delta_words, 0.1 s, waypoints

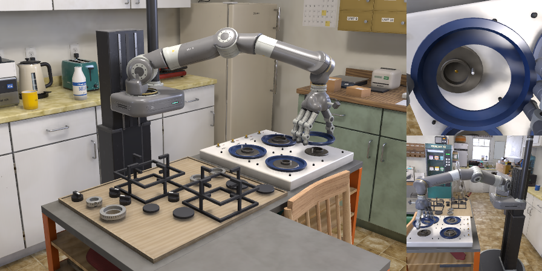R 444 519 1689, 0 100 0, -84 0 -54, 147, tips 0 -86 176, 30 79 179, 0 84 178, -30 77 179. Base. Camera 645, 0 30 96, 100 0 0

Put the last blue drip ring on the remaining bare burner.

R right 10 down 8 away 15 cw 1 close 15t500524505i500490502m500480505r500495501 B501500500
